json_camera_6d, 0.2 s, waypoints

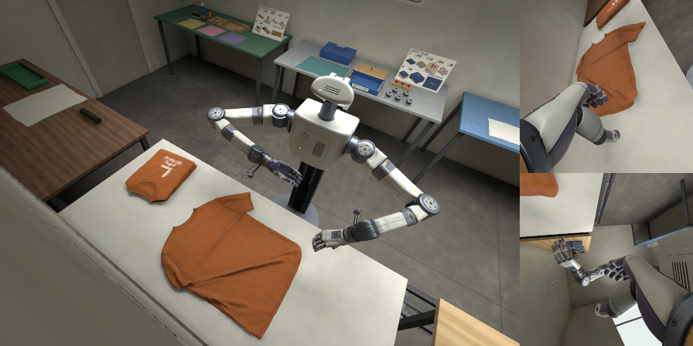R 141 38 1058, 48 44 -76, 71 32 63, 64, tips 15 7 124, 21 86 125, 4 86 125, -12 87 121, -27 89 109. L 290 322 1045, -8 69 71, 98 20 -8, 63, tips 15 -7 124, 21 -86 125, 4 -86 125, -12 -87 122, -27 -89 109. Base. Camera 1183, 7 -63 -77
{"right": {"position": [0.141, 0.038, 1.058], "rotation": [-0.517, 0.842, 0.154, 0.707, 0.319, 0.631], "gripper": 0.064, "thumb": [0.015, 0.007, 0.124], "index": [0.021, 0.086, 0.125], "middle": [0.004, 0.086, 0.125], "ring": [-0.012, 0.087, 0.121], "little": [-0.027, 0.089, 0.109]}, "left": {"position": [0.290, 0.322, 1.045], "rotation": [0.203, -0.690, 0.694, 0.976, 0.203, -0.085], "gripper": 0.063, "thumb": [0.015, -0.007, 0.124], "index": [0.021, -0.086, 0.125], "middle": [0.004, -0.086, 0.125], "ring": [-0.012, -0.087, 0.122], "little": [-0.027, -0.089, 0.109]}, "base": [0.000, 0.000, 0.000]}

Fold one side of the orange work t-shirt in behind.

{"right": {"position": [0.084, 0.062, 1.042], "rotation": [-0.326, 0.748, 0.578, 0.938, 0.180, 0.297], "gripper": 0.064, "thumb": [0.015, 0.007, 0.124], "index": [0.021, 0.087, 0.125], "middle": [0.004, 0.086, 0.125], "ring": [-0.012, 0.087, 0.121], "little": [-0.028, 0.089, 0.109]}, "left": {"position": [0.290, 0.321, 1.045], "rotation": [0.204, -0.690, 0.694, 0.976, 0.202, -0.085], "gripper": 0.063, "thumb": [0.015, -0.007, 0.125], "index": [0.021, -0.086, 0.125], "middle": [0.004, -0.086, 0.125], "ring": [-0.012, -0.087, 0.122], "little": [-0.027, -0.089, 0.109]}, "base": [0.000, 0.000, 0.000]}
